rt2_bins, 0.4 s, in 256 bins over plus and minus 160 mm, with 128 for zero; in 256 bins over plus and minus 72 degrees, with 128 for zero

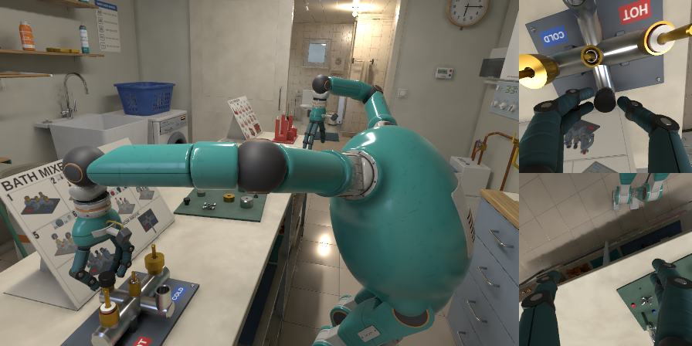R 345 -239 201, 0 -1 -100, 4 100 -1, 126, tips 0 -75 146, 12 74 147, -12 74 147. L 384 681 86, 1 -5 -100, -5 100 -5, 33, tips 0 26 145, 12 -24 146, -12 -24 147. Base. Camera -151 974 501, 50 -80 -33, -84 -54 5

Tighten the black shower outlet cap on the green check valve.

0 128 128 128 128 128 128 0 128 128 128 128 128 128 128 128 128 128 127 128 128 128 216 189 128 128 128 128 128 128 128 128 128 128 128 128
